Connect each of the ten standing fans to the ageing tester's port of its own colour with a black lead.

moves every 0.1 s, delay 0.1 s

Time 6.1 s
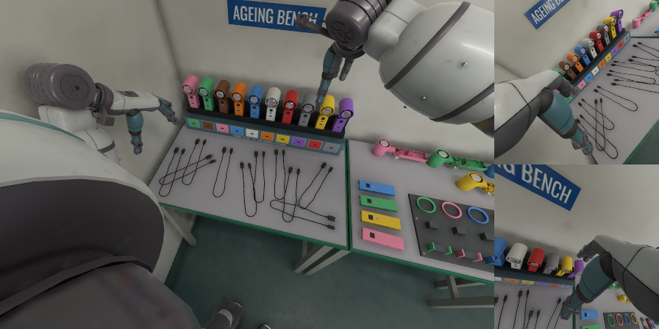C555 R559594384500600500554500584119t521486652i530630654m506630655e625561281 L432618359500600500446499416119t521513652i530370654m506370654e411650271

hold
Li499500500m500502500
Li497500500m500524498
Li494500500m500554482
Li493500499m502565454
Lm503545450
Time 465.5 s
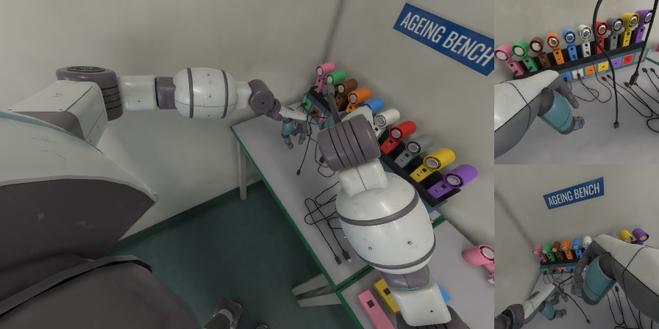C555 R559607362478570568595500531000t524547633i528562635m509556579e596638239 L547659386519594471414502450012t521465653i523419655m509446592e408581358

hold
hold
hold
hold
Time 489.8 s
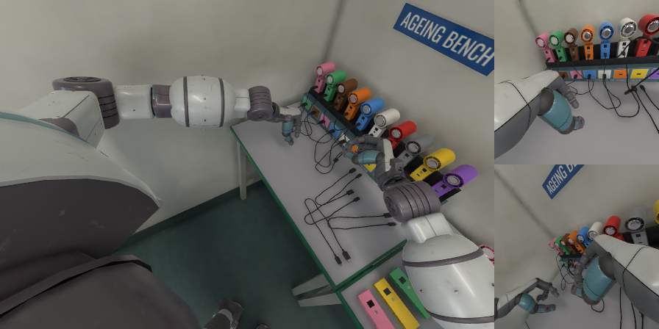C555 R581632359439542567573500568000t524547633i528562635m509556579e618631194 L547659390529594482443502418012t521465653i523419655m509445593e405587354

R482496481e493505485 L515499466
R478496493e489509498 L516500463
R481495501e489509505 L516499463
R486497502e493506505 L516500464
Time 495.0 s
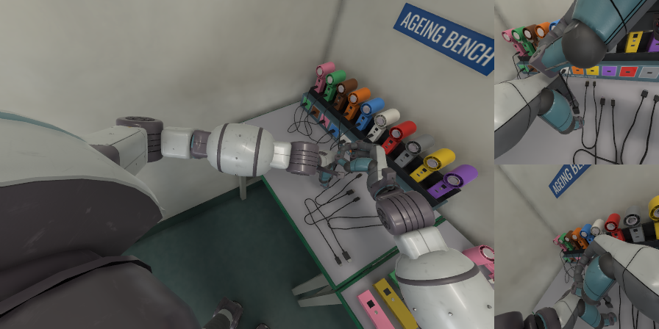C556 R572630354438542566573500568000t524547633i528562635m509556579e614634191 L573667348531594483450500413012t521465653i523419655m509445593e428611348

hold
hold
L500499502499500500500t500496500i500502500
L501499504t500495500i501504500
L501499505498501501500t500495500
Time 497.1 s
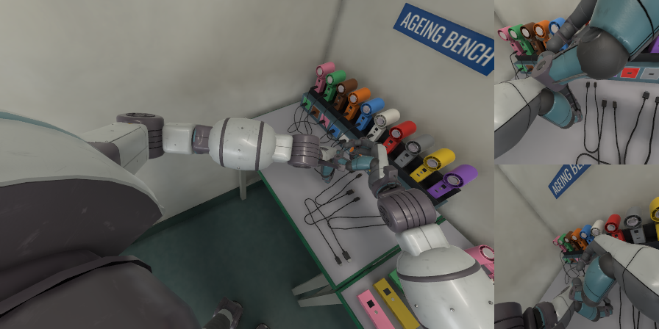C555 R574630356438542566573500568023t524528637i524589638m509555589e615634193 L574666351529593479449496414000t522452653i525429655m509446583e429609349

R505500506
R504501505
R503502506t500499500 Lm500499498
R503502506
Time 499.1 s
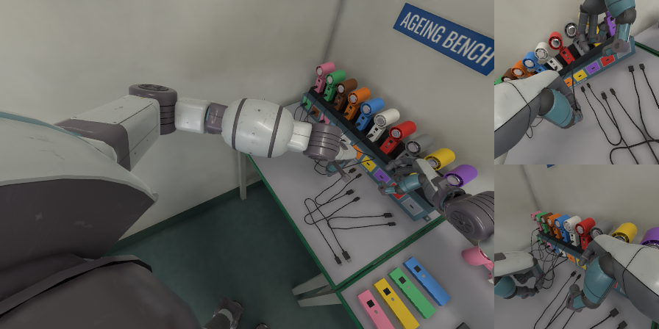C555 R607645340450578538558498581032t524522636i524594638m509555593e645598185 L576658353501600503417503444000t522452653i525429655m509445578e440595360

hold
R500500501
hold
R499500501 L500500500
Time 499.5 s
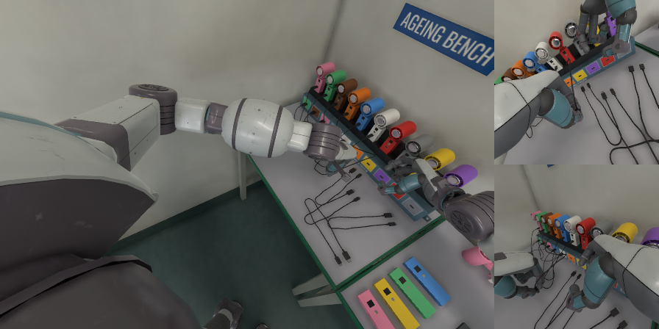C555 R607645340450578538558498581032t524522636i524594638m509555593e645598185 L575659353501600503417503444000t522452653i525429655m509445578e439595360

hold
hold
R508509499496498495500 L502494500508511506500
R515517498492496491500 L504488500516522511500
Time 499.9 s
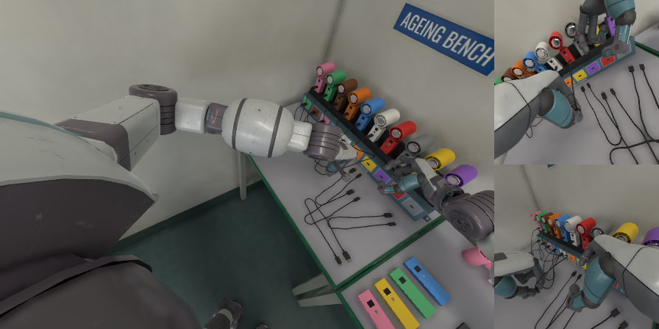C555 R608646340451579536558498582032t524522636i524594638m509555593e646598186 L576658353499600507415502448000t522452653i525429655m509445578e441594361

R516517499492495491500 L506483500520528514500
R512513499495496494500 L505486499520528515500e523470515
R506507499497498497500 L503485500520528515500t504485495e524468515
L502485500520527515500t501485495e522469513
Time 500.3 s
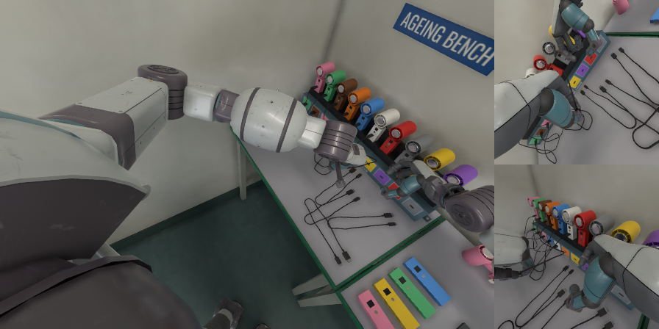C556 R613652339457586527553500585032t524522636i524594638m509555593e647596189 L577651354488592538401494485000t523452653i525429655m509445578e449582367

L502485499520527515500e521470510
L502485500520527515500e520470509
L502486501520527515500e518469508
L501488500519527515500
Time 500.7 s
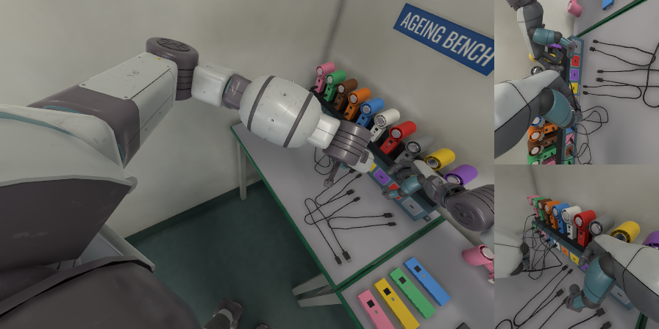C555 R613652339457586527553500585032t524522636i524594638m509555593e647595189 L578645356490577563404476514000t522452653i525429655m509445578e455573370

L501486501519527515500
L500486501519527515500
L500487502520527515500
L499486503520527515500e513465504
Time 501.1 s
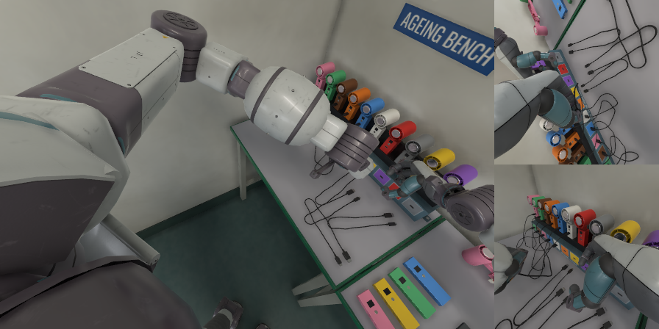C555 R613652339457586527553500585032t524522636i524594638m509555593e647596189 L579639357508552585426446540000t522452653i525429655m509445578e462558373

L499487503520527515500
L499486503520527515500
L499487504519527515500
L499487505519527515500
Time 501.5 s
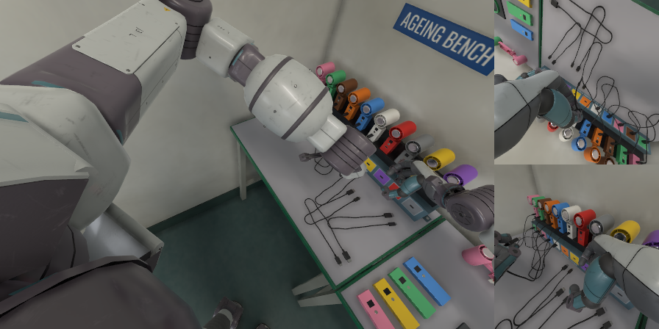C555 R613652339457586527553500585032t524522636i524594638m509555593e647596189 L579632358534531589457421544000t522452653i525429655m509445578e466544374

L500492507520527515500e509464499
L502499509520526515500
L506516512518524514500
L510533515515520512500e507515499
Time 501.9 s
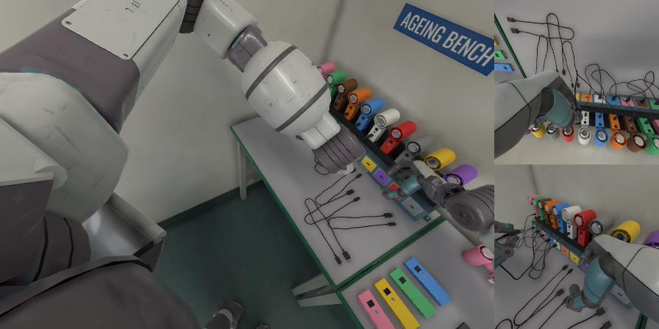C555 R613652339457586527553500585032t524522636i524594638m509555593e647596189 L582632362561517578489405530000t522452653i525429655m509445578e470533374

L512548516509513507500e507537500
L513554516503505503500e510543498
L516556515e515544495
L519553516500500500500e508551493
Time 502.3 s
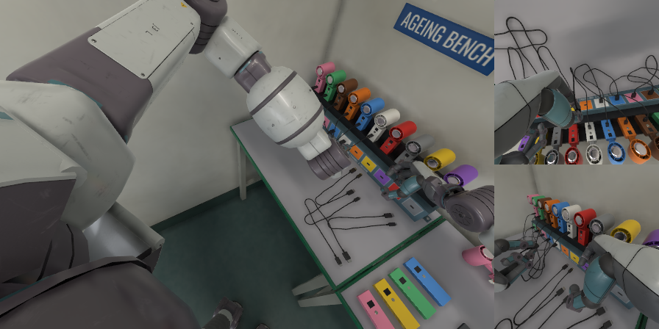C556 R613652339457586527553500585032t524522636i524594638m509555593e647596189 L588652367568515572499403522000t522452653i525429655m509445578e474548372

L522550519e509549491
L522544520e514538491
L517524515
L507511506
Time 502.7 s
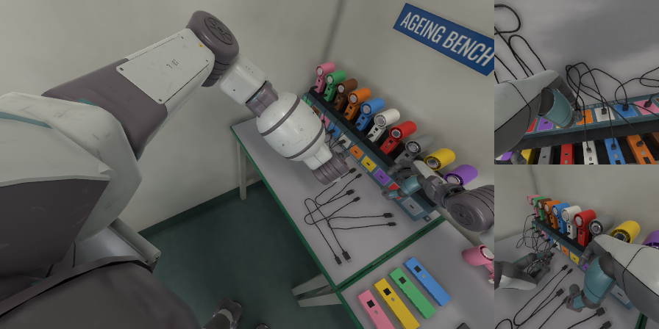C556 R613652339457586527553500585032t524522636i524594638m509555593e647595189 L596669375568515571499402522000t522452653i525429655m509445578e479563369

hold
hold
hold
hold
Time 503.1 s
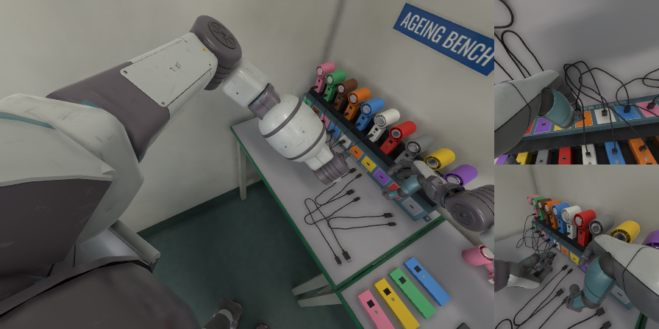C555 R613652339457586527553500585032t524522636i524594638m509555593e647596189 L596669375568515571498403523000t522452653i525429655m509445578e479564369

L500500501
hold
hold
R500500499
hold
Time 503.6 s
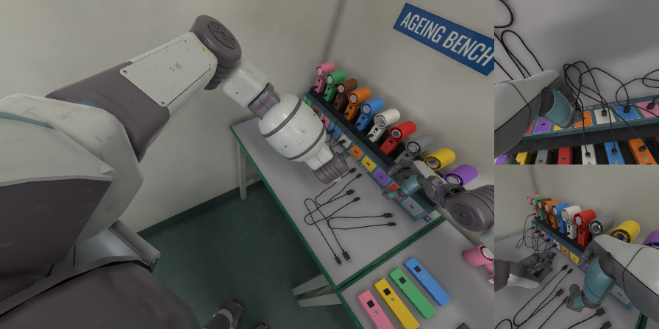C555 R613652339457586527553500585032t524522636i524594638m509555593e647595189 L596669375568516571498403523000t522452653i525429655m509445578e479564369

hold
L510507507
L519513514
L521513514
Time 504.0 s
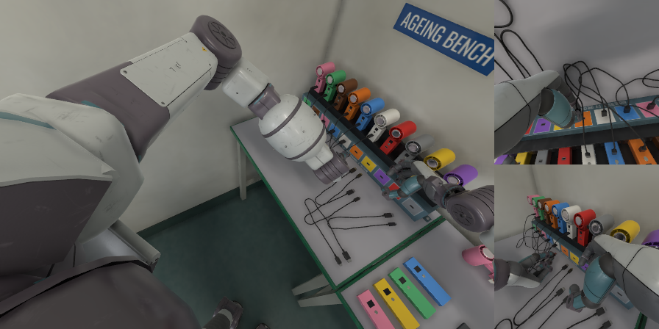C555 R613652339457586527553500585032t524522636i524594638m509555593e647595189 L598671377568515572498403523000t522452653i525429655m509445578e482566368

L516507509
L508503504
hold
hold
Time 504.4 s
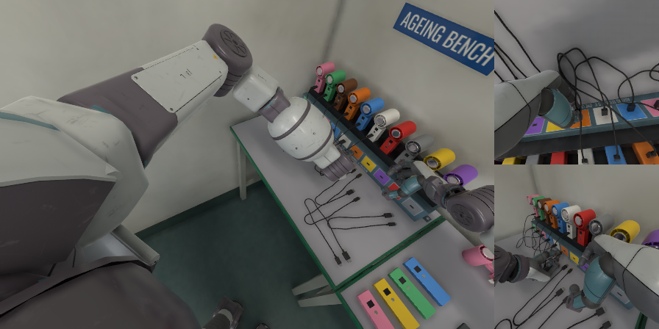C555 R613652339457586527553500585032t524522636i524594638m509555593e647595189 L604674380568515571498403523000t522452653i525429655m509445578e485567367

hold
hold
hold
L501499500499500500500
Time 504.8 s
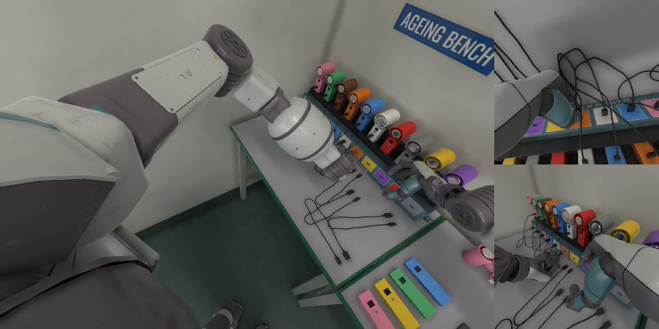C555 R613652339457586527553500585032t524522636i524594638m509555593e647595189 L603674380568516571498403523000t522452653i525429655m509445578e485567367

L502497500498499501500
L503497500498499501500
L504498500498500501500
L503500501
